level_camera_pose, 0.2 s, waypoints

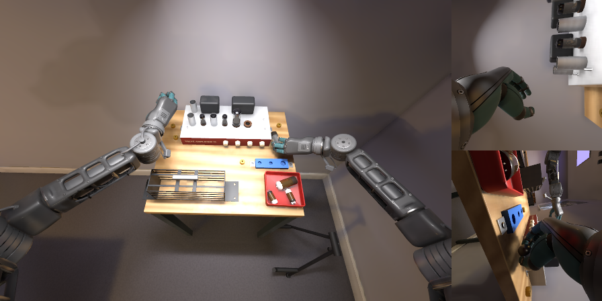R 223 628 403, -35 68 64, -94 -24 -26, 24, tips 15 28 123, 24 67 125, 6 67 124, -10 40 63. L -229 480 492, -41 37 83, -69 48 -55, 27, tips 14 -26 124, 23 -68 125, 7 -68 125, -10 -40 66. Head 1 59. Camera 648, 0 86 51, 100 0 0
R556657351465568564406476474024t500500500i500500500m500500500r500500500 L443620373459537583431548445027t500500500i500500500m500500500r500500500 E500500

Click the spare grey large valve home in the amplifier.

R556657351465568564406476474009t504537484i497478493m500481492r500500498 Lm500501500 E499500
